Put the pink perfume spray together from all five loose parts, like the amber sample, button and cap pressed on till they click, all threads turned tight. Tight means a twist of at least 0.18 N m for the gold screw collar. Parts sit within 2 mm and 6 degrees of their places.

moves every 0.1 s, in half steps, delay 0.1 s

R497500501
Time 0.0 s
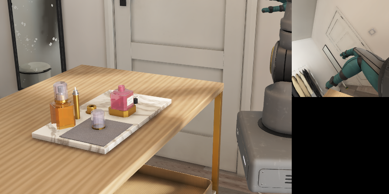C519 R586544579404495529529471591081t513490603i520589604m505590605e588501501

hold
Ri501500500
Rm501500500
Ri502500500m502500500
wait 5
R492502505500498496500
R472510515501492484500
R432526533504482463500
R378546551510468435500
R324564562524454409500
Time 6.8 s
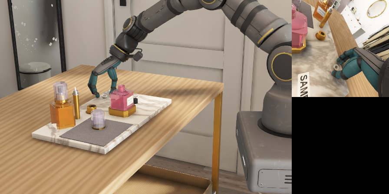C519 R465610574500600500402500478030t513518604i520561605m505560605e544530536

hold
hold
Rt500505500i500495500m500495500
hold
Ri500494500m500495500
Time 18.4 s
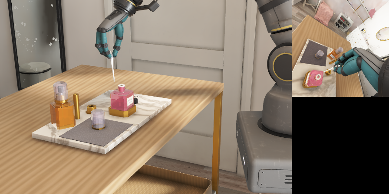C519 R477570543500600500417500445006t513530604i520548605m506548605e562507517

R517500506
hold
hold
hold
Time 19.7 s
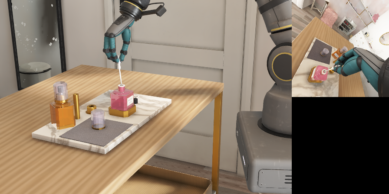C519 R479574544499600500420500441006t513530604i520548605m506548605e561508518

R515548502501500517500
R511556502
R506558501
R502552501e486508508
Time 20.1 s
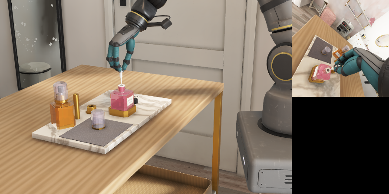C519 R481581544491600500420493441006t513530604i520548605m506548605e563507519

R500542500
R500528500
R500518500
hold
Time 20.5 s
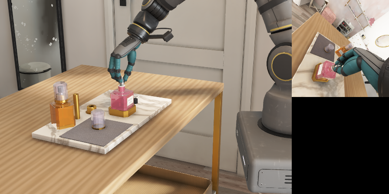C519 R481589544491600500420493440006t513530604i520548605m506548605e561509520

hold
hold
hold
Rt500502500i500499500m500499500
Rt501500500i500499500m500499500
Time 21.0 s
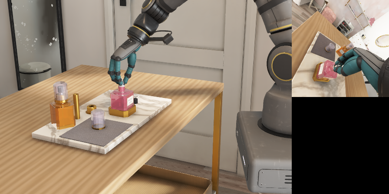C519 R481590544491600500420493441006t513530604i520548605m506548605e560509520

Rt500499500i500501500m500501500
Rt500499500i500502500m500502500
Rt500498500i500503500m500503500
Rt500497500i500503500m500503500
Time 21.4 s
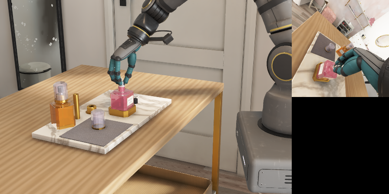C519 R481590544491600500420493441009t513528605i520550605m506550605e560509520

Rt500496500i500504500m500504500
hold
hold
hold
R500492500t500496500i500505500m500504500
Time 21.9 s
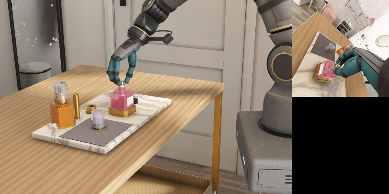C519 R481590544491600500420493441017t513524605i520554605m506554605e560509520

R500476500t500490500i500510500m500510500
R485462502500496500500i500510500
R459456505499490497500
R428472507500484493500
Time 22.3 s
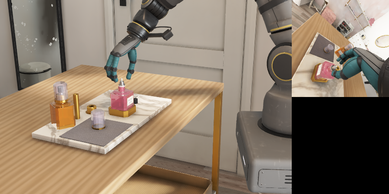C519 R480586544490600500420493440035t513516605i520563606m506563605e561508519

R400502509501478491500
R393538509502476489500
R406570507502474489500
R430582506501478491500
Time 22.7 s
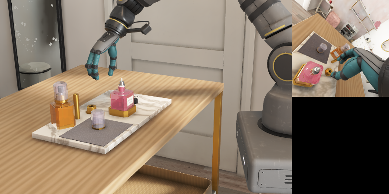C519 R466586545496600500428497431038t513514605i520565606m506564605e550516525

R458578502500482493500
R478558501500488496500
hold
hold
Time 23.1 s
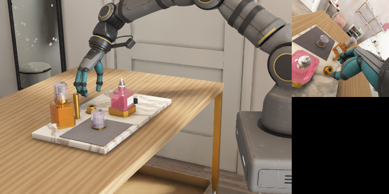C519 R459598545500600500435500424038t513514605i520565606m506564605e539529529

R500504500500498500500
hold
R500500500
hold
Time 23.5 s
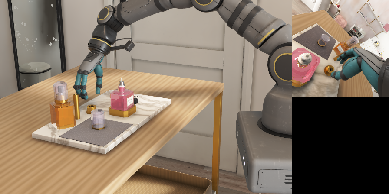C519 R459599545500600500436500423038t513514605i520565606m506564605e538530530

R500502500
R500518500
R499536502
R499548502
R499550502
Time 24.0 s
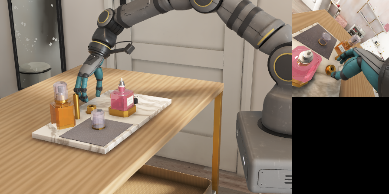C519 R459603545501600500436500423038t513514605i520565606m506564605e538532531

R500542500
R500532500
R500518500
hold
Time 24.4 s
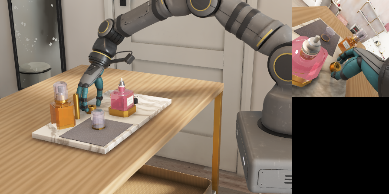C519 R459609545501600500436500423038t513514605i520565606m506564605e537534531

hold
Rt500504500i500497500m500497500
Rt500506500i500495500m500495500
Rt500506500i500495500m500495500
Rt500505500i500494500m500494500
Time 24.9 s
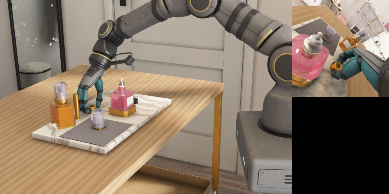C519 R459609545500600500436500423030t513518605i520561606m506561605e537534532

Rt500505500i500494500m500494500
Rt500505500i500494500m500494500
Rt499500500i500494500m500499500
Rt500505499i500498499m500498499
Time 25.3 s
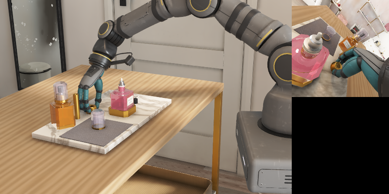C519 R459609545500600500436500423023t513521605i520556606m506556606e537534532

Rt501510497i500497499m499496498
Rt502515496i499496498m499494497
Rt501510497i499497499m500496498
Rt501508498i499496499
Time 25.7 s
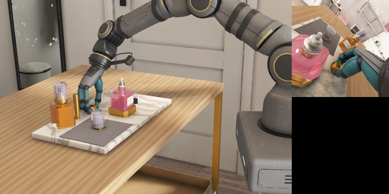C519 R459609545500600500436500423021t513523604i520556606m505556605e537534532

hold
Rt500508498
hold
hold
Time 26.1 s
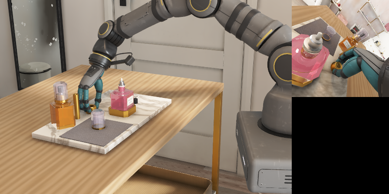C519 R459609545500600500436500423021t513523604i520556605m506556605e537534532

R500480500500494500500
R500458500500484500500
R506424499500462500500
R517398499500438500500
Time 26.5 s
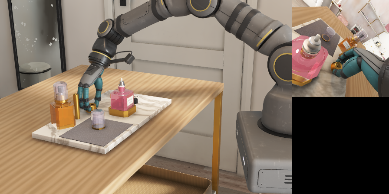C519 R459607545500600500438500422021t513522604i520556605m506556605e537534531

R539382498500418500500
R561378496500406500500t501510497i499495498m499494498
R584392494500402500500t501511497
R599412493500406500500t501512497i499494498
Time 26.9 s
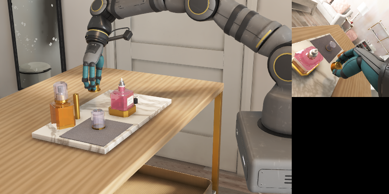C519 R465588545500600500477500403021t513523604i520555605m505556605e535536532

R594440493498420499500m500494498
R580462493499440497500
R551482494499462497500
R527492498
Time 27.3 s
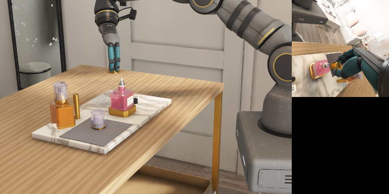C519 R477579544499600500516500401020t513523604i519555605m505556605e538531531

Rt501510497i500496499m500495498
Rt501508499m500496499
hold
Rt501508498
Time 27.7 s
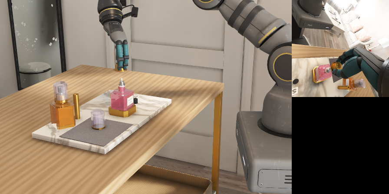C519 R481578544500600500524500403021t513522604i520555605m505556605e539529530

R500512500
R502532501499500502500
R502548501498500503500
R502552501
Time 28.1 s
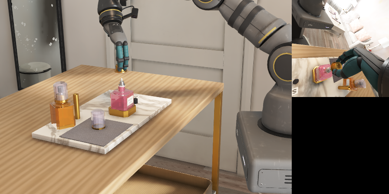C519 R481581544500600500524500403021t513522604i520555605m505556605e540530531

R500546500
R500538500
R500528500
R500522500
